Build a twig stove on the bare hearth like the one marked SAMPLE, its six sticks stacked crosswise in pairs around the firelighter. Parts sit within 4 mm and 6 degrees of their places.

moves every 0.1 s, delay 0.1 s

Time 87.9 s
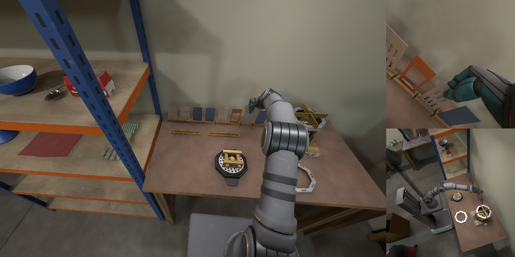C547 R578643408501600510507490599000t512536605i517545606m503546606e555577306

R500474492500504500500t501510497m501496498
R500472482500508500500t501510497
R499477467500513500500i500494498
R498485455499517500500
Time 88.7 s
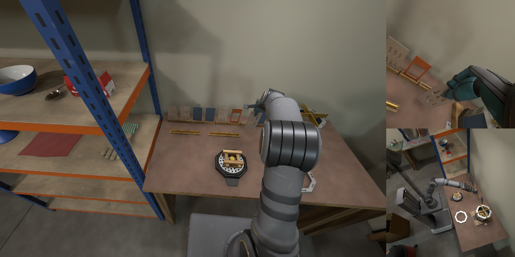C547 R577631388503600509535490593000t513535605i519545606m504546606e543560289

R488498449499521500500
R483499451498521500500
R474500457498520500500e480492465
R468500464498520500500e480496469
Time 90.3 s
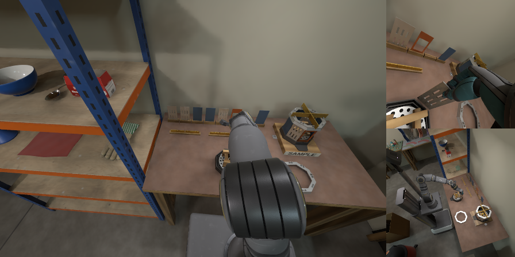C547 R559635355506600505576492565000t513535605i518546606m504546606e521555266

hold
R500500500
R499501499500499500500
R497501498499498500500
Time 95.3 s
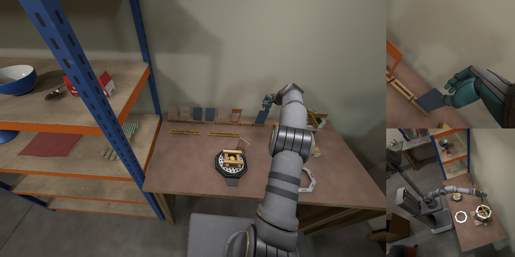C547 R596638407501600509507491599012t513527605i518551606m504551606e562583307

R500515499t500504500i500494500m500494500
R501508500t500505500i500493499m500494499
Rt500505500m500495499
R500500500t500505500
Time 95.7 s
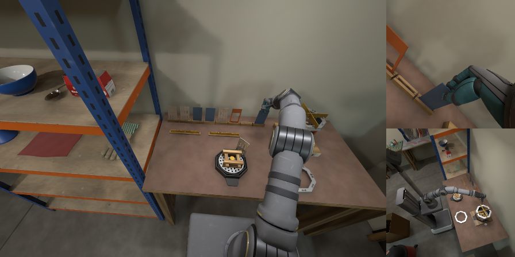C547 R596642407501600509507491599000t513531605i518544606m504544605e562583308

Rt500504498i499497499m500499499
Rt501507497i499494498m500498499
Rt501511495i499492497m500497498
hold
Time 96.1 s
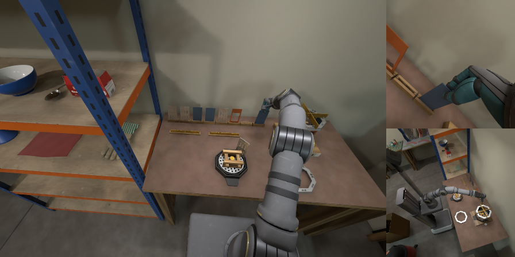C547 R596642407501600509507491599000t513532604i518543606m503544605e562583308

Ri499492497m500496498
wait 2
R500492500
R499483499t501509497i499494497m501497499
R494474494i499494498
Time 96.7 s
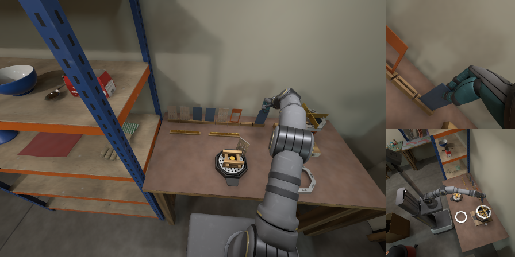C547 R596641407501600509507491599000t513532604i518542605m503543605e562583307

R487471487t501508498i500495498m500498499
R474477476
R463485467499500500500t500507498
R457493460i500498499
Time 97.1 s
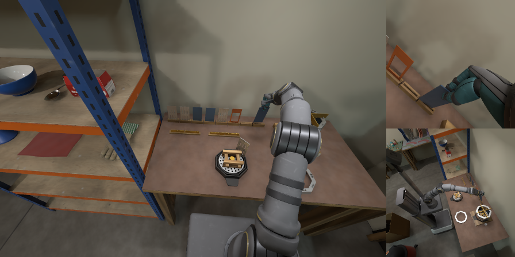C547 R590632401501600509507491599000t512531605i518540605m503543605e558575303

R455496458t501509497
R455498458
R455498459
R455499459
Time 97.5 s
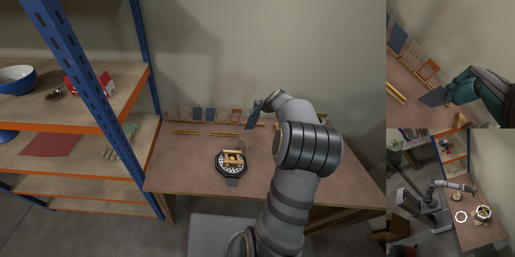C547 R573631386501600509507491599000t512531605i518540605m503543605e549560288

R456499459
R456499459498500500500i500499500
R458500461
R464504468
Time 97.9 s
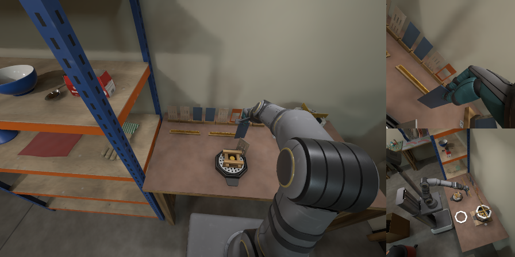C547 R556630371501600509507491599000t512531605i518541605m503543605e544553273

R473508476
R484511486
R493510494
R498507499
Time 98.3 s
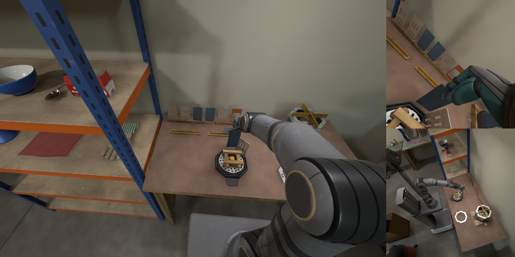C547 R547633362501600508508492599000t512532604i518542606m503544605e543551264

hold
hold
Rt502508498i499496499
hold
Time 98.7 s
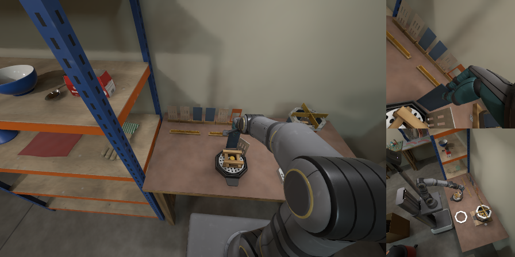C547 R547635362501600508507492599000t512532604i518542606m503544605e542551265

hold
R501500499500501501500
R501500498501502501500
R501500497501503501500
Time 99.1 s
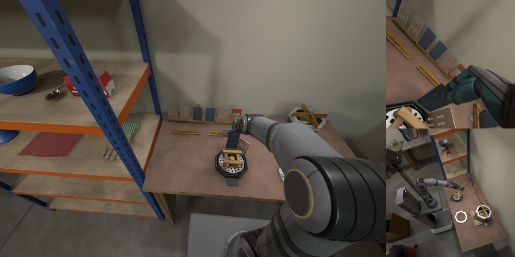C547 R547635362501600508508492599000t513532605i518543606m503544605e542551265

R500500497501503501500
R500500497501503502500
R500500497501503502500
R500500497
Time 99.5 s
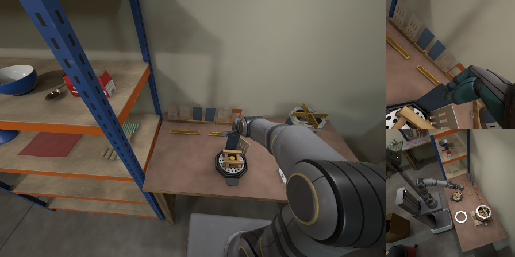C547 R547635361499600509512491599000t513532605i518543606m503544605e543551263

R500501498500502501500
R501503499
R501505500
R501506500
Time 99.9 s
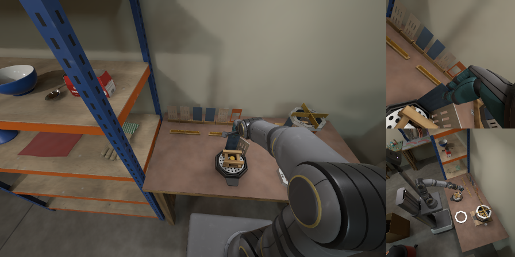C547 R546636360498600509515491599000t513532605i518543606m503543605e543551263

R500506500
R501506500t500507497
R501506500
R501506501
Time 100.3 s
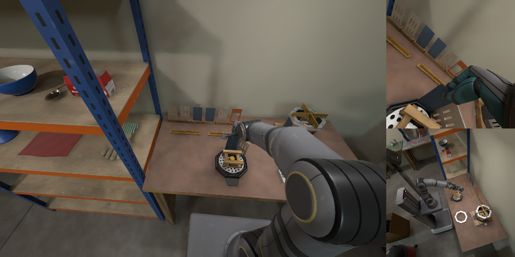C547 R546638360498600509515491599000t513532604i518543606m503544605e543551264

R500506501
R500506501
R500506500
R501504500
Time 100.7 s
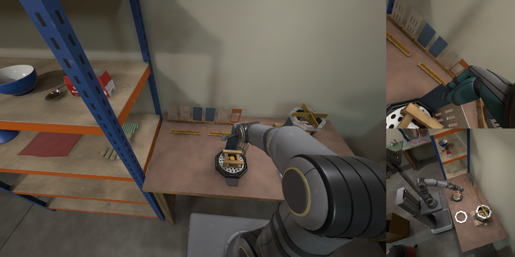C547 R546640360498600509515491599000t512532604i518543606m503544605e542551265

hold
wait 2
R501500500t500504499i500498499m500499499
R501499500t500499500i500499500m500499500
R501498501i500501500m500501500
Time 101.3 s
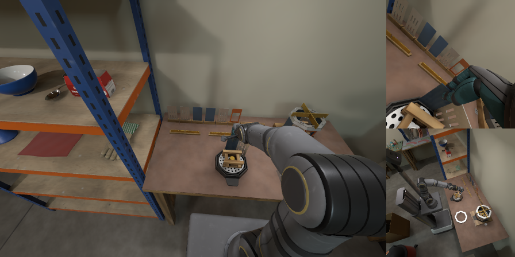C547 R546641360498600509515491599000t512532604i518543606m503544605e542551266

R500497501t500499500i500502500m500502500
R500492501t500498500i500503500m500503500
R500486501t500497500i500503500m500503500
R500480503t500492500i500511500m500509500
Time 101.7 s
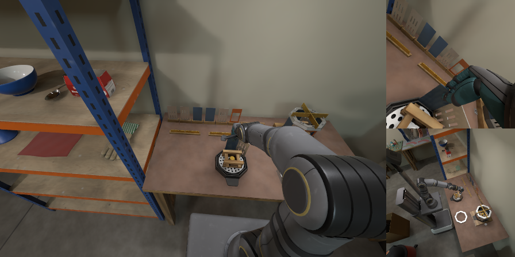C547 R546640360498600509515491599002t512530604i518544606m503546605e542551265

R500477509m500509500
R499480524500499499500t500496500
R497484541500498499500
R496492553500497499500
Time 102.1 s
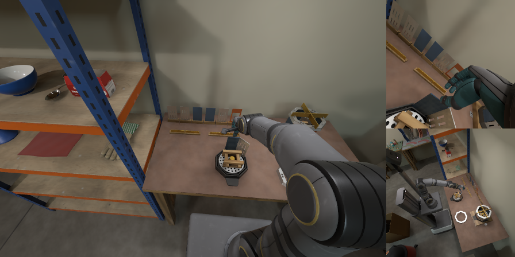C547 R546632364498600510514491599019t512523604i518554606m503555605e542551264

R496497558
R496500559500498499500
R496501560501498499500
R495501560501497499500
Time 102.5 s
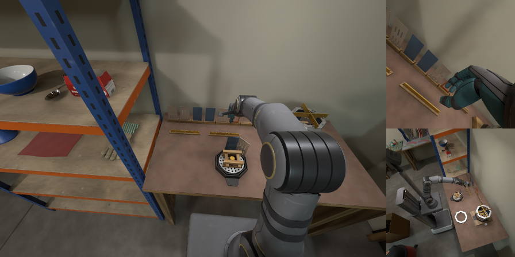C547 R545630384499600508511492599020t512523604i518555606m503556605e539556281

R496503558501498499500
R497511550501498499500
R498517539
R499515523
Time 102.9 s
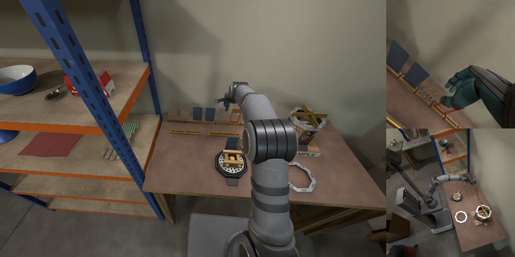C547 R543632405501600508508492599020t512523604i518555606m503556605e539568299

hold
hold
hold
R502508501500499500500t500503500i500496500m501497500
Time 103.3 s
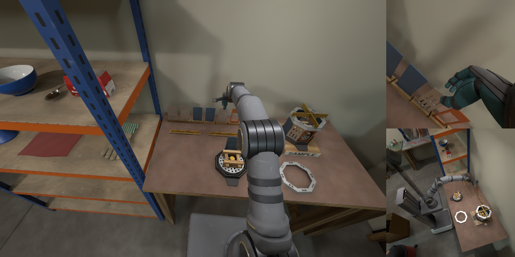C547 R542635411501600509508491599020t512523604i518555606m503556605e539573304

R502516501t500505500i500494500m501495500
R502519501t500505500i500494500m500495500
R501515500t500505500i500494500m500495500
R501509500t500504500i500494500m500495500
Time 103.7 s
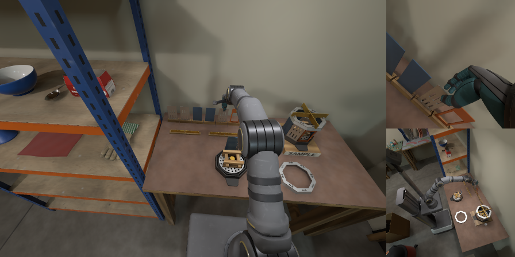C547 R543641411501600509507491599010t512528604i518550606m503551605e539575305

Rt500504500i500493500m500495500
Rt500505500m500495500
Rt500505500m500495500
Rt500501499i499497499m500499499
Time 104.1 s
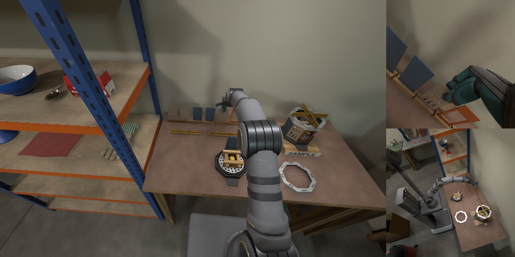C547 R543642411501600509507491599001t512531605i518544606m504546605e539575306

Rt501505498i499494498m500499499
Rt501509496i499492497m500498498
Rt501511496i499492497
Ri499492497m500497499
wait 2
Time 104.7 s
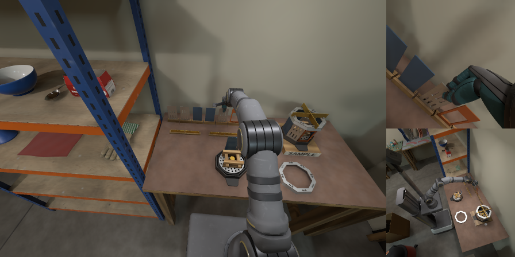C547 R543642411501600509507491599000t512533604i517543606m503544605e539575306

R501491500t501509497m500498499
R500481498i500493497
R496472491500503500500t501508498
R490470480500506500500i499494498m500499499
R480476465500510500500t501508498i499495498e472472467
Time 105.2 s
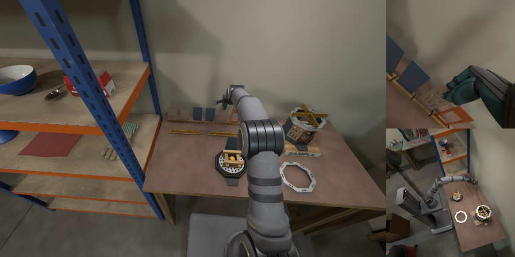C547 R542636409501600509509491599000t512532604i518542605m503544605e537570301

R475484452500513500500
R471491445499515500500t501507497
R471494443499516500500i500497499
R471496443499516500500
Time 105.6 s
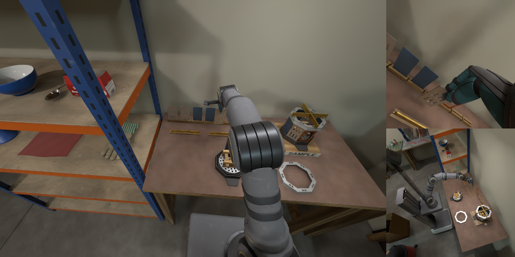C547 R534630395502600509522490597000t512531605i518540605m503544605e528562289

R471496442499516500500t502508498i500499500
R473496442499516500500
R474496441499516500500i499498499
R478496440499516500500i499496499
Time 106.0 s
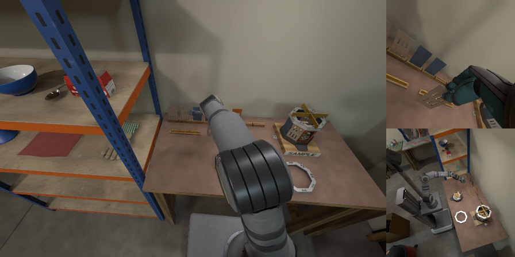C547 R523629373503600508541491591000t512532604i518542605m503544605e521556272

R483496440499516500500e530487470
R494497445499515499500
R503499452498513499500e573494509
R513500458498512499500
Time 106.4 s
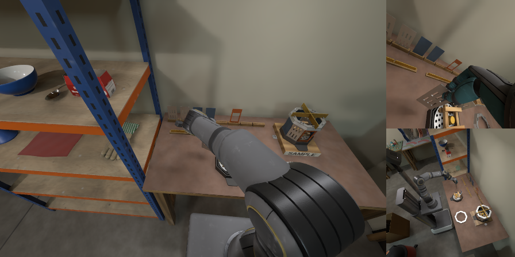C547 R516627350505600507560491579000t512532605i518542605m503544605e540551263

R528500461499513500500
R539502464500513499500
R538510472500511499500e541510496
R528517481500508499500e521506496
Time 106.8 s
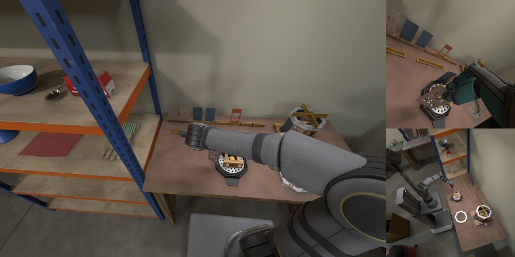C547 R524628336505600506570492571000t512532605i518542605m503544605e559553265

R515519491500505500500
R507514496
R502507499
R501502500
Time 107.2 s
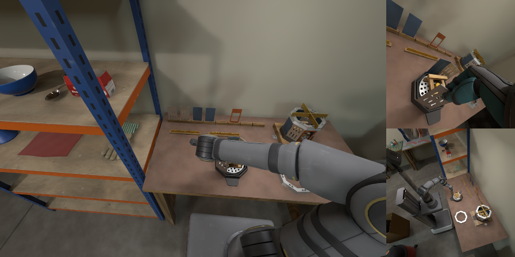C547 R531634331506600506576492565000t512532605i518542605m503544605e564554264

hold
hold
hold
hold
R501500501499501500500
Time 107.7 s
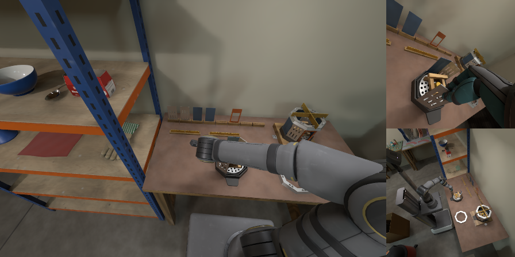C547 R532635331506600506576492565000t512532605i518542605m503544605e564554264

R502501502499502500500
R503501503499504501500
R503501503499506502500
R504500503499507502500
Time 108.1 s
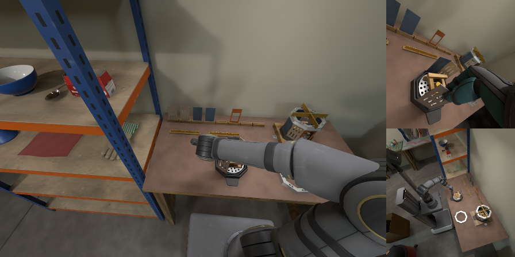C547 R532635332505600504578493562000t512532605i518542605m503544605e562554264

R504500503499506502500
R504500503500505501500
R503501502500504501500
R502502502
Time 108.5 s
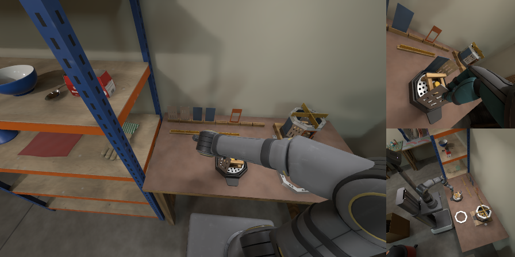C547 R533635333504600503583495556000t512532605i518542605m503544605e559553264

R501504501
R501505501
R500506500e496499503
R501506501e496499503
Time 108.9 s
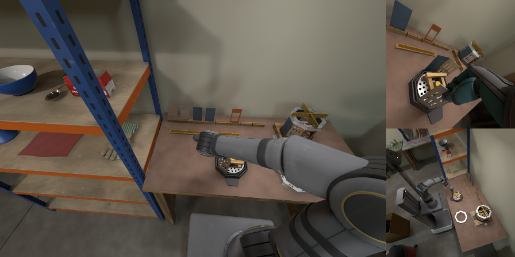C547 R534637333503600503583495555000t512532605i518542605m503544605e558553264

R500506501e495499502
R501506500
R500506500
R501506500
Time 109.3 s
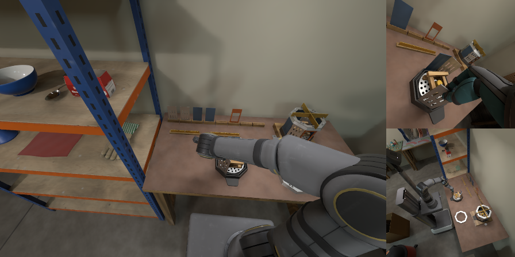C547 R534639333503600503583495555000t512532605i518542605m503544605e556552265

R501506501t500508497i500497499m501497499
R501505500
hold
hold
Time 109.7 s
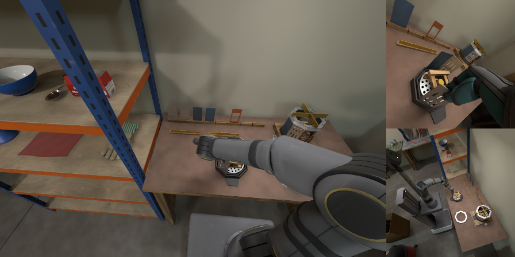C547 R534641333503600503583495555000t512532604i518542605m504544605e553552265

R501499501
hold
hold
R500500501
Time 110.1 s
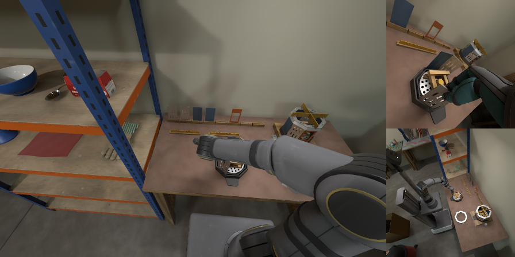C547 R534641333503600503583495555000t512532604i518542605m504544605e554552265

hold
Rt502508498i499497499
Rt501504499i500499499m500499499
R501499500t499500500i501500500m500499500
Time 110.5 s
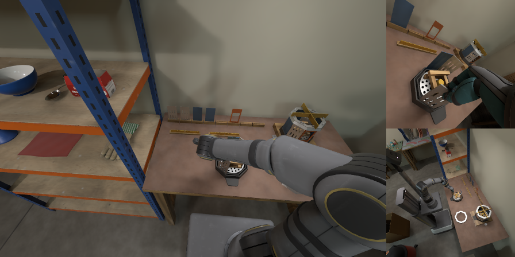C547 R533641333503600503583495555000t512532604i518542605m504544605e553552265

R501498500t500499500i500501500m500501500
R501497500t500499500i500502501m500502500
R500494501t500499500i500503501m500503500
R500489501t500498499i500506501m500504500
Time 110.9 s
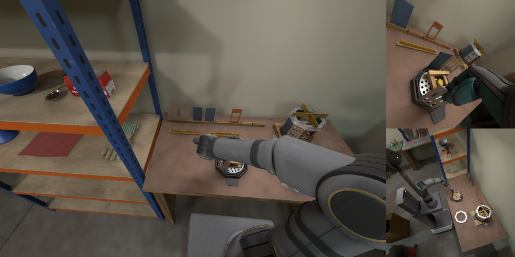C547 R534640333503600503583495555002t511530605i518543606m504546605e555552265

R499483502t501492499i500514500m500508500
R497479504499499500500t501493500i499509499m500508500
R489480513500495500500t501496500i500509499
R478486525500489500500e477496504
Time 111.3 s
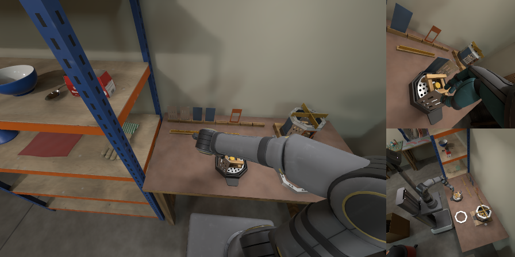C547 R533634334503600503583496556017t512524604i518552606m504554605e558553264

R471493531500486499500e456493501
R473498529500488499500e433494489
R478498526501490500500e421500479
R481499525502490501500e429506483
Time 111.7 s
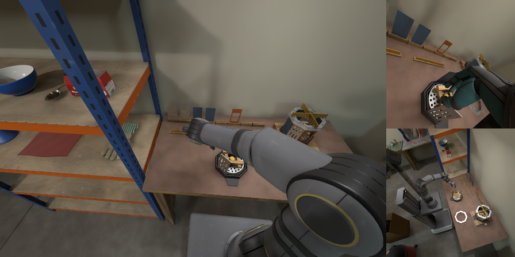C547 R523632344504600503574495568019t513523604i518556606m504555605e544551263

R480501532502488500500e444511499
R479504542501486500500e455515515
R479505552501483500500
R482506557501482500500
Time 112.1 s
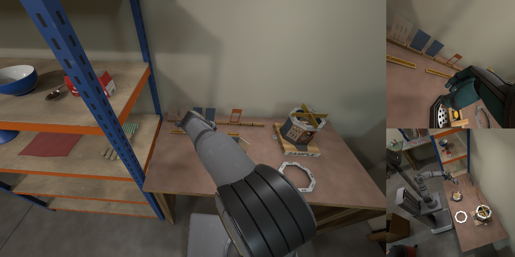C547 R515632357504600505562494578020t513523604i518556606m504555605e520554262

R487506559501481500500
R491505559501481500500
R494504560501483500500
R496504561502485501500
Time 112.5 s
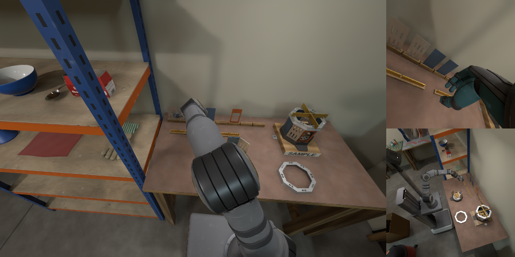C547 R510634378503600506542494591020t513523604i518556606m504555605e513561276

R499504549502489501500
R501502528
hold
hold
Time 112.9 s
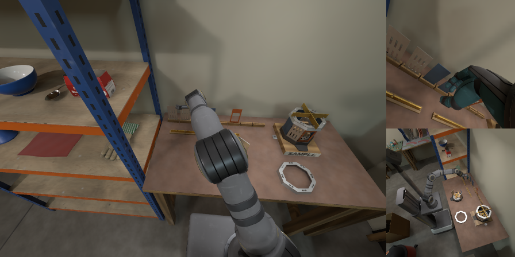C547 R509635393502600507530492595020t513523604i518556606m504555605e514568290

hold
hold
B500504500
B500516500
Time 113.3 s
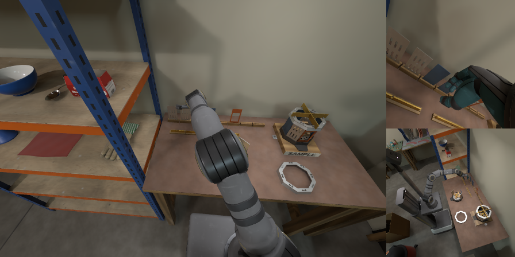C547 R509635393502600508530492595020t513523604i518556606m504555605e514568290

B500532500
B500545500
B499551501
B499550501
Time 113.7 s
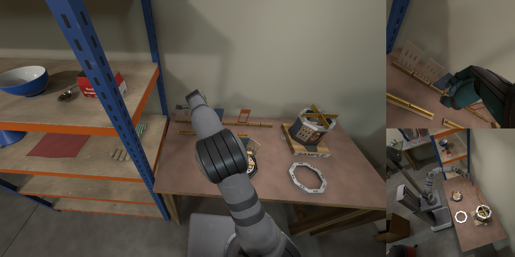C547 R509635393502600508530492595020t513523604i518556606m504555605e517568289

B500542500
B500529500
hold
hold
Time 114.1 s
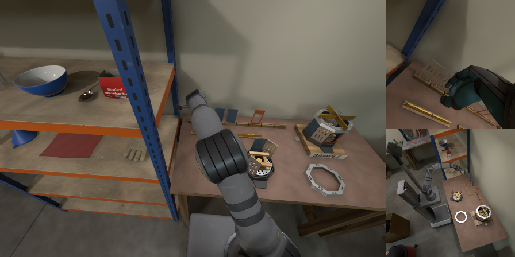C547 R510635393502600508531492595020t513523604i518556606m504555605e516568289

hold
R500500501
hold
hold
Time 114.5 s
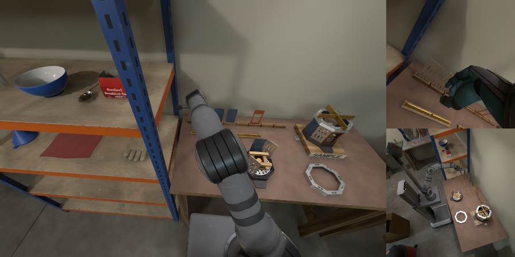C547 R509635394502600508530492595020t513523604i518556606m504555605e514568290

hold
R495495515500494500500
R489492531500488500500
R486491543501485500500
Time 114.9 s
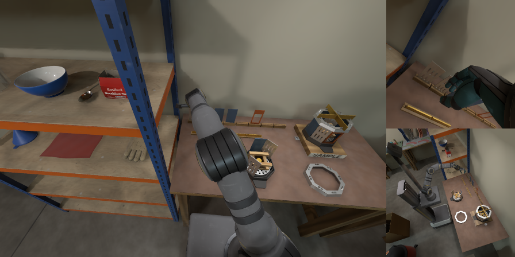C547 R508634397502600508527492596020t513523604i518556606m504555605e515569291

R486493543501485500500
R488501536501488500500
R491508528501492500500
R495509516
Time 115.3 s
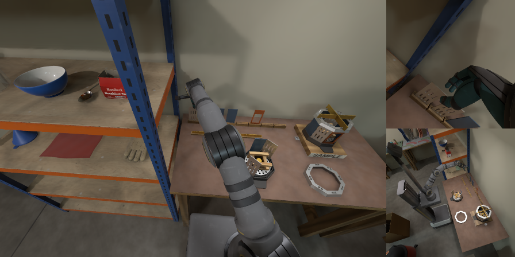C547 R502633411501600508510492599020t513523604i518556606m504555605e519579303

hold
hold
hold
R501509501500499501500t500502500i500495499m500498500
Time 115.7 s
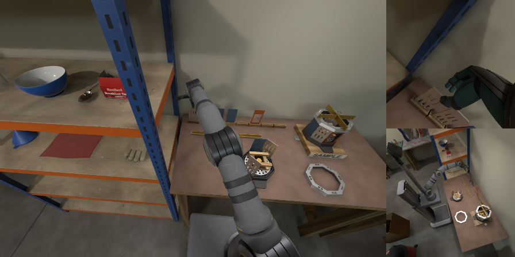C547 R501635414501600509508491599020t513523604i518556606m504555605e520585307

R500517501t500504500i500493499m500495500
R501521501t500504500
R501517500501500500500t500504500i500496500m500495500
R501510500t500503500i500496500m500495500
